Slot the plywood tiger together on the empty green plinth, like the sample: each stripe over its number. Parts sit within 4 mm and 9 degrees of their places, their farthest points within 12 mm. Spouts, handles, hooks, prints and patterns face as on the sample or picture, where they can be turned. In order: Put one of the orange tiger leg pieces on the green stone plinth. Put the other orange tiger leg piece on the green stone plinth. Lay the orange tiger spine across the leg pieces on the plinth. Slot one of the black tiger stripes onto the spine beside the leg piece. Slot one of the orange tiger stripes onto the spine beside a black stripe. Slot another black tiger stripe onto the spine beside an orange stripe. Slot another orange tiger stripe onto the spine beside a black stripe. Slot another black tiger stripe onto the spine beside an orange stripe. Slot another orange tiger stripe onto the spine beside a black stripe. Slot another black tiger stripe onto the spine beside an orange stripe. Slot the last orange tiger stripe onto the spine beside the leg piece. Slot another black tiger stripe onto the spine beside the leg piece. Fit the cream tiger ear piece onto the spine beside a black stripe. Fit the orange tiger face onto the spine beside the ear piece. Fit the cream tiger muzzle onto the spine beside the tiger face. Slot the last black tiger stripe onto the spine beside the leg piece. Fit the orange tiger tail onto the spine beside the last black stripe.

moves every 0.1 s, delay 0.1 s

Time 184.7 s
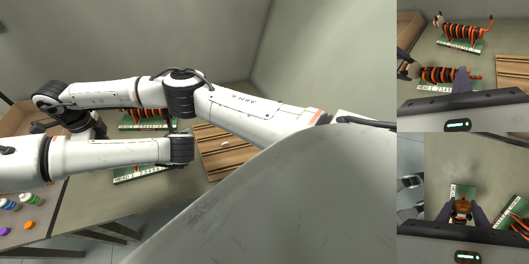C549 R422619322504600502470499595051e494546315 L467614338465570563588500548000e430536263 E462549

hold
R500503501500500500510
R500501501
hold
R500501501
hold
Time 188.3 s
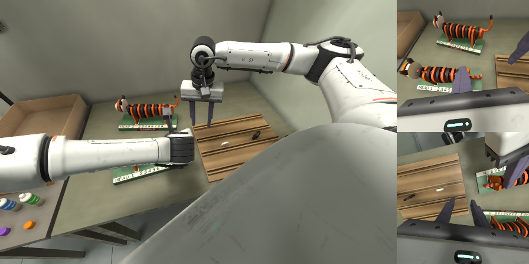C549 R508608351499600501400499503049e584541333 L467614338465570563588500548000e430536263 E462549

R542523497500483499500
R539530497500486499500
R534534498499489500500
R523532499499493500500
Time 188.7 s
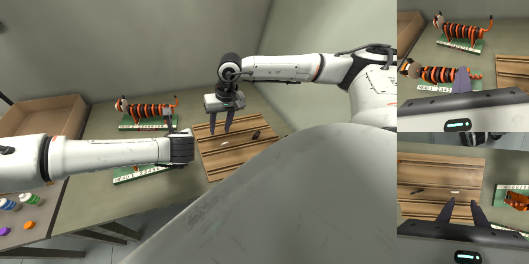C549 R526620349500600501402500479049e597541325 L467614338465570563588500548000e430536263 E462549

R514528500500497499500
R506522500
R502515500500500500500
R500507500
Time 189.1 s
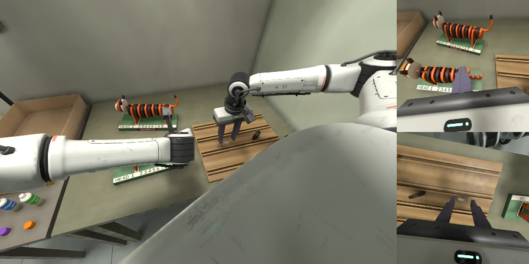C549 R531630349500600500403500475049e599542324 L467614338465570563588500548000e430536263 E462549

hold
hold
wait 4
R500506500
R499511500
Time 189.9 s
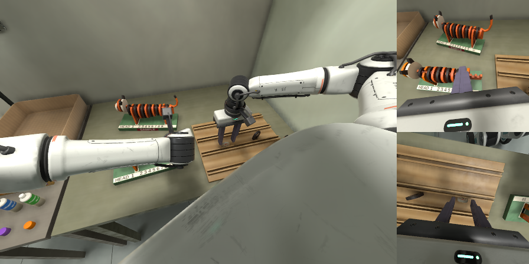C549 R531632349500600500403500475049e599543324 L467614338465570563588500548000e430536263 E462549

R500515501
R500516501
R500513500
R499509500
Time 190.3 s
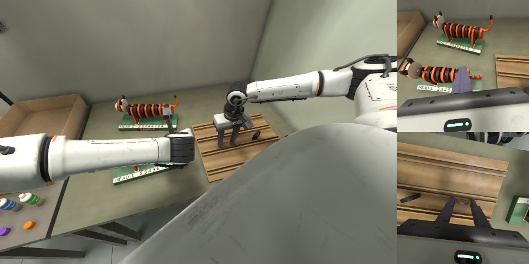C549 R531638349500600500403500475049e597544324 L467614338465570563588500548000e430536263 E462549

R500505500
hold
hold
R500500501500500500460
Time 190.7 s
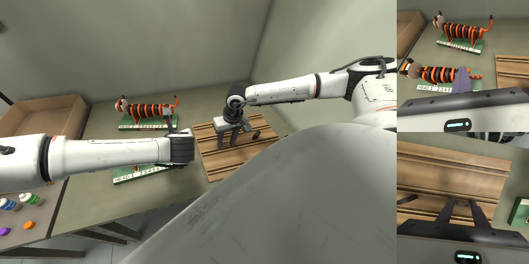C549 R531640348500600500403500475049e597545325 L467614338465570563588500548000e430536263 E462549

R500500501500500500460
R500500501500500500460
R499500500500500500460
R499501500500500500490
R500501500500500500490
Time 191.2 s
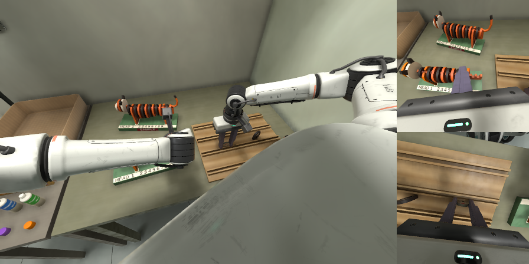C549 R531640348500600500403500475037e597545325 L467614338465570563588500548000e430536263 E462549

R500500500500500500490
hold
hold
R500501501
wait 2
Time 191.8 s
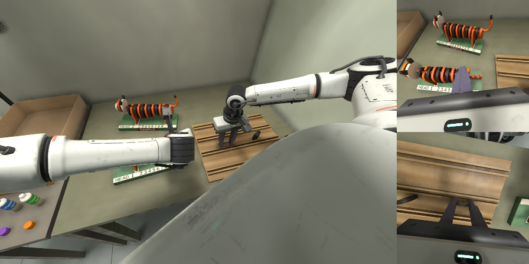C549 R531640349500600501403500475037e597545325 L467614338465570563588500548000e430536263 E462549

R500494500
R499486500
R496478501
R491474503499501500500
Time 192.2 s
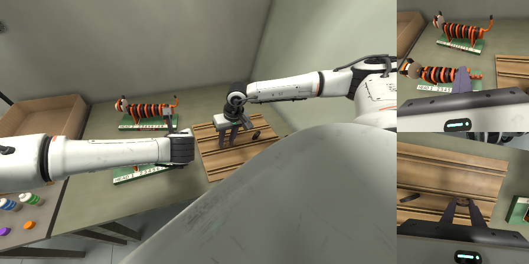C549 R530634349500600501403500475037e598544324 L467614338465570563588500548000e430536263 E462549

R478472507499504500500e485496511
R465473509500508500500
R457476511500511499500
R455481512500514500500
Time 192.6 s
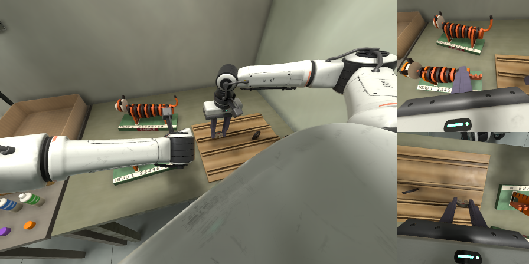C549 R517622352500600500401500486037e588543331 L467614338465570563588500548000e430536263 E462549

R455485513500517500500
R456487512500518500500
R456489511501518501500
R456489510501517501500
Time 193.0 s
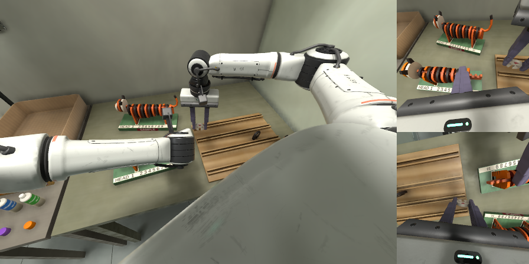C549 R497616357500600500401500513037e569544338 L467614338465570563588500548000e430536263 E462549

R457489507500517500500
R456488504500518500500e458494505
R455488501501518501500
R456488497501518501500
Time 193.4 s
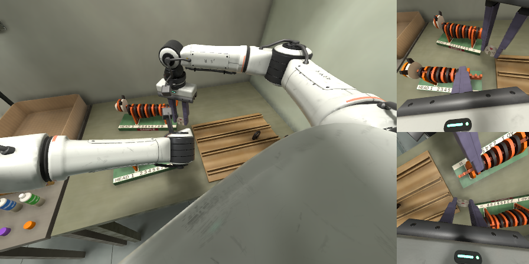C549 R477610359500600500408500539037e550542340 L467614338465570563588500548000e430536263 E462549

R457488493501518500500
R457487490501517500500
R459488485500517500500
R461488482500518501500
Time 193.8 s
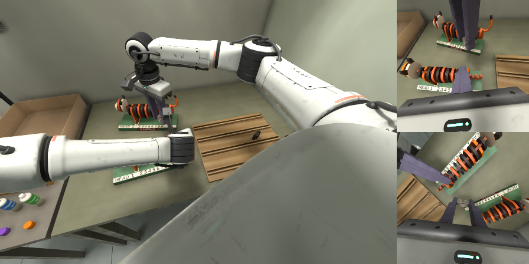C549 R459605354501600500422501563037e531540338 L467614338465570563588500548000e430536263 E462549

R462488478501518501500
R464488475501518500500
R466489473500517500500
R467490472500517501500
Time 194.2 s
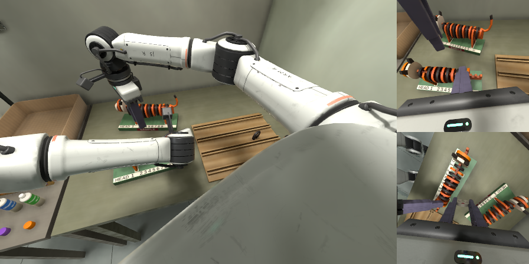C549 R444600345501600501440500580037e520538334 L467614338465570563588500548000e430536263 E462549

R467491469500517501500
R465493467500516500500
R464497467500514500500
R466502469500510501500
